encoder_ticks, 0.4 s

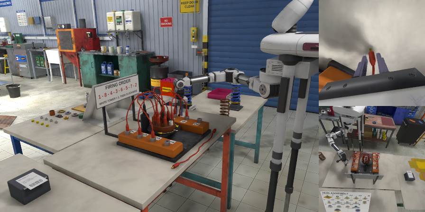R joints 30 92 -95 87 89 -85 -89, 805 124 38, 5 -2 -100, -56 -83 -1, 28. Torso joints 621. Base. Camera -292 1429 662, 67 -68 -31, -72 -69 -4
2394,3094,967,3041,3063,1083,1034,28,621,0,0,2048

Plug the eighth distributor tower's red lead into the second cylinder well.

2394,3085,962,3041,3053,1090,1035,28,621,0,0,2048
